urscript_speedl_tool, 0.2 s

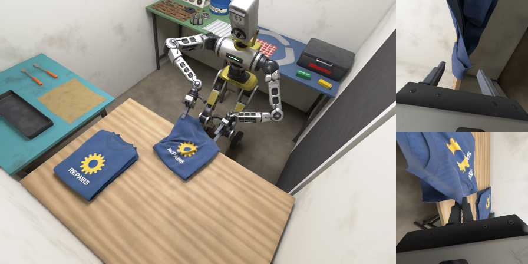R -6 959 820, -35 53 -77, -21 -85 -49, 5. L 197 1063 760, -56 0 -83, 0 100 0, 75. Base. Camera 1841, 7 80 60, 100 -8 0

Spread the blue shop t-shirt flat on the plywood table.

speedl(in_tool([0.000, 0.000, 0.000, 0.00, 0.00, 0.00]), a=5) # right
rq_move(240) # right
speedl(in_tool([0.017, -0.003, 0.090, 0.00, 0.00, 0.00]), a=5) # left
rq_move(81) # left
set_base([0.000, 0.000, 0.00])
